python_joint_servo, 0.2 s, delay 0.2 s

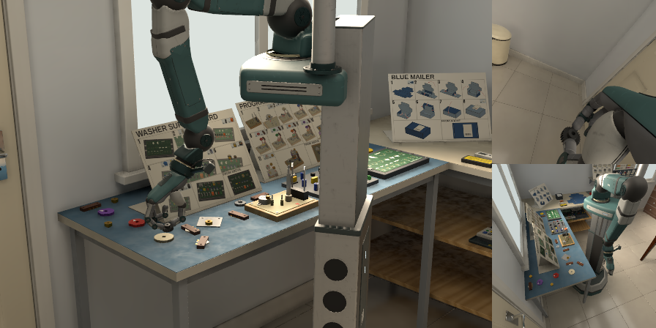R joints -49 71 125 -50 15, 289 301 937, -14 7 -99, 79 61 -7, 8, tips 17 30 107, 18 63 109, 7 44 68. Torso joints 942. Base. Camera -360 1813 1625, 27 -91 -31, -96 -28 -1
arm.servo_j([-0.859, 1.246, 2.180, -0.879, 0.257])
arm.gripper.move(0.008)
arm.move_thumb(0.017, 0.030, 0.107)
arm.move_index(0.018, 0.063, 0.109)
arm.move_middle(0.007, 0.044, 0.068)
torso.move(0.942)
base.move(0.000, 0.000, 0.000)

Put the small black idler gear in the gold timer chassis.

arm.servo_j([-0.532, 1.292, 2.186, -0.925, 0.248])
arm.gripper.move(0.005)
arm.move_thumb(0.017, 0.032, 0.105)
arm.move_index(0.018, 0.059, 0.107)
arm.move_middle(0.007, 0.044, 0.067)
